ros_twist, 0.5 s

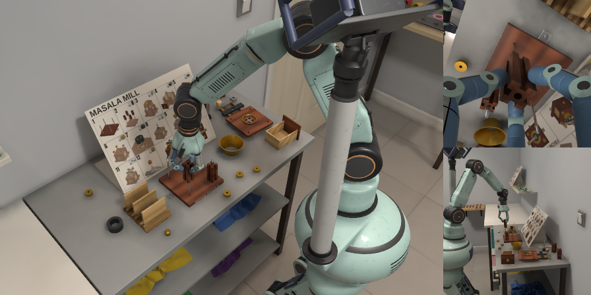R 365 270 159, 6 0 -100, 100 -1 6, 25, tips 0 -19 146, 19 10 147, -19 9 147. Base. Camera -310 814 1049, 51 -52 -68, -70 -71 2

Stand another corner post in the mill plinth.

twist: {linear: {x: 0.006, y: -0.004, z: -0.073}, angular: {x: 0.00, y: 0.00, z: 0.00}}
gripper: {position: 0.010}
thumb: {thumb_x: 0.000, thumb_y: 0.000, thumb_z: 0.000}
index: {index_x: 0.000, index_y: 0.000, index_z: 0.000}
middle: {middle_x: 0.000, middle_y: 0.000, middle_z: 0.000}
cmd_vel: {linear: {x: 0.000, y: 0.000}, angular: {z: 0.000}}
